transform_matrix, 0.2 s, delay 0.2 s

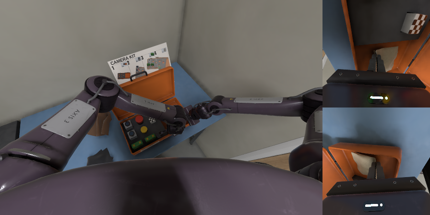R 455 -156 37, 26 37 -89, -82 -41 -41, 3. L 417 -80 37, 45 -1 -89, 82 40 41, 3. Base. Head -3 58. Camera 125 -6 725, 52 -2 -85, -5 -100 0
right matrix: 0.512 -0.818 0.261 0.455 -0.837 -0.407 0.366 -0.156 -0.193 -0.406 -0.893 0.037; gripper: 0.003
left matrix: -0.356 0.819 0.451 0.417 0.916 0.402 -0.008 -0.080 -0.188 0.410 -0.893 0.037; gripper: 0.003
base: 0.000 0.000 0.000
head: -0.049 1.019

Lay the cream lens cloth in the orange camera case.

right matrix: 0.513 -0.815 0.268 0.455 -0.837 -0.406 0.367 -0.157 -0.190 -0.413 -0.891 0.037; gripper: 0.016
left matrix: -0.356 0.819 0.451 0.417 0.916 0.402 -0.007 -0.080 -0.187 0.410 -0.893 0.037; gripper: 0.016
head: -0.049 1.018
